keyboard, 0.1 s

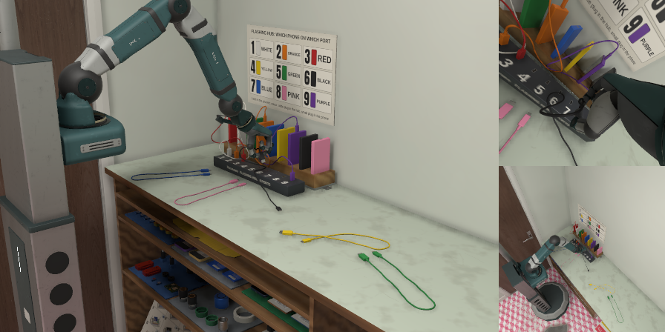R 35 626 1955, 8 100 -1, 80 -6 60, 4, tips 19 32 107, 18 59 108, 6 45 63. Base. Camera 732, 0 32 95, 100 1 0

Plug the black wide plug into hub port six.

> d3 f4 w19 x4
